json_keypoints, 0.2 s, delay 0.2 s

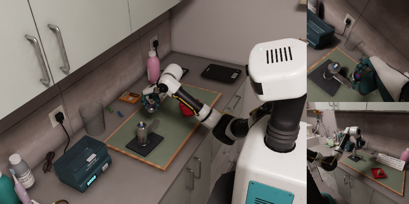R 550 -402 186, 2 0 -100, 100 -7 2, 30, tips 15 24 124, 23 69 125, 6 68 125, -10 43 56, -22 42 51. Base. Camera -8 564 1022, 40 -71 -59, -89 -45 -7
{"arm": {"points": [548.5, -401.6, 305.9, 525.5, -400.1, 185.6, 575.2, -403.4, 186.3], "thumb": [15.2, 23.7, 124.2], "index": [23.2, 69.3, 125.3], "middle": [6.0, 67.8, 125.2], "ring": [-10.0, 43.1, 55.8], "little": [-21.8, 41.7, 50.9]}, "base": [0.0, 0.0, 0.000]}

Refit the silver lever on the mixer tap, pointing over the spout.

{"arm": {"points": [565.9, -330.6, 300.7, 549.6, -330.1, 180.5, 585.0, -331.9, 180.9], "thumb": [20.2, 67.7, 104.0], "index": [20.5, 46.5, 117.1], "middle": [5.6, 45.9, 115.0], "ring": [-10.1, 43.4, 55.6], "little": [-21.4, 41.7, 50.9]}, "base": [-0.1, 0.0, 0.000]}
